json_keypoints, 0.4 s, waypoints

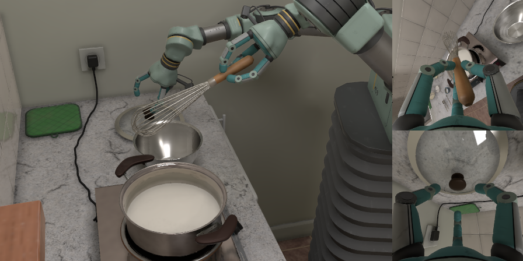R 725 -315 97, 43 -7 -90, 57 79 22, 75, tips 0 -45 146, 39 23 146, -39 23 146. L 474 68 406, 75 28 -59, 4 -92 -39, 14, tips 0 16 146, 11 -7 145, -14 -8 145. Camera 459 1095 937, 7 -83 -56, -100 -8 0
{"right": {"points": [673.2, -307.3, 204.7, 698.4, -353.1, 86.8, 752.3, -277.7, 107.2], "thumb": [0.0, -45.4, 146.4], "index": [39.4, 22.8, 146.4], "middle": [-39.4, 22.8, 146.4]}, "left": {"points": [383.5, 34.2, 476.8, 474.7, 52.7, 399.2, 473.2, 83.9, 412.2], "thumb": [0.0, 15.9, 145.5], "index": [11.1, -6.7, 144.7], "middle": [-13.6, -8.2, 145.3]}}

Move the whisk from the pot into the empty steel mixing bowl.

{"right": {"points": [673.9, -308.3, 203.4, 699.0, -354.1, 85.3, 753.0, -278.6, 105.8], "thumb": [0.0, -45.7, 146.4], "index": [39.8, 22.9, 146.5], "middle": [-39.8, 22.9, 146.5]}, "left": {"points": [379.7, -55.5, 436.6, 477.5, -44.6, 367.2, 479.3, -26.5, 375.4], "thumb": [0.0, -5.8, 133.3], "index": [-12.3, 7.2, 126.9], "middle": [10.6, 10.7, 126.4]}}
